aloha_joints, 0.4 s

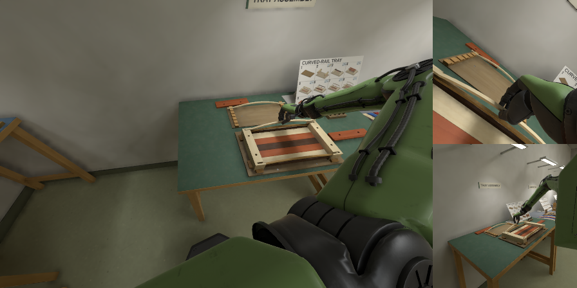R joints -52 113 80 -2 121, 512 -578 94, 11 -8 -99, 97 -22 12, 3, tips 15 38 124, 23 56 125, 6 56 125, -10 38 59. Torso joints 731. Base. Head -23 52. Camera 120 -30 620, 57 -24 -78, -39 -92 0
[-0.908, 1.976, 1.396, -0.041, 2.109, 0.03, 0.015, 0.038, 0.124, 0.023, 0.056, 0.125, 0.006, 0.056, 0.125, -0.010, 0.038, 0.059, 0.731, 0.000, 0.000, 0.000, -0.399, 0.899]

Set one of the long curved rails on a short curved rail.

[-0.905, 1.973, 1.397, -0.040, 2.105, 0.00, 0.017, 0.052, 0.118, 0.022, 0.048, 0.122, 0.006, 0.049, 0.122, -0.010, 0.038, 0.059, 0.727, 0.000, 0.000, 0.000, -0.399, 0.899]
